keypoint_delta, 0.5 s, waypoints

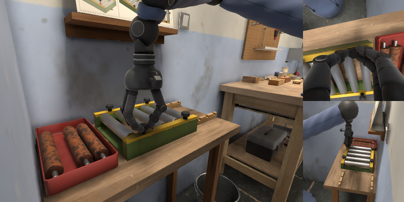R -20 200 444, 0 100 0, -91 0 -41, 18, tips 0 -23 176, 15 16 176, -15 19 177. Base. Camera 298, 1 27 96, 100 -2 0

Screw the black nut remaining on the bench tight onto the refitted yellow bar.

R498499502485500487511500515t500526488i500486494m500482492 B500500500
